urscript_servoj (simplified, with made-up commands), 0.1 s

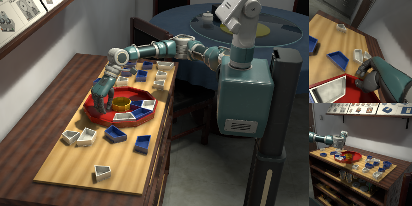R joints 74 56 -76 97 95 -60 -23, 556 -153 96, -2 -2 -100, 50 87 -3, 13, tips 15 33 124, 24 61 125, 6 61 125, -10 40 64, -21 39 59. Torso joints 656. Base. Camera 174 1239 944, 11 -86 -49, -99 -14 3
servoj([1.3002, 0.9705, -1.3231, 1.6973, 1.6519, -1.0401, -0.3997])
rq_move(219)
set_thumb([0.015, 0.033, 0.124])
set_index([0.024, 0.061, 0.125])
set_middle([0.006, 0.061, 0.125])
set_ring([-0.010, 0.040, 0.064])
set_little([-0.021, 0.039, 0.059])
set_torso([0.656])
set_base([0.000, 0.000, 0.0000])

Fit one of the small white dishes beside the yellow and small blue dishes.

servoj([1.3260, 0.8264, -1.3425, 1.6012, 1.5691, -1.0134, -0.2885])
rq_move(220)
set_thumb([0.015, 0.032, 0.124])
set_ring([-0.010, 0.040, 0.066])
set_little([-0.021, 0.040, 0.059])
set_base([0.000, 0.000, -0.0001])
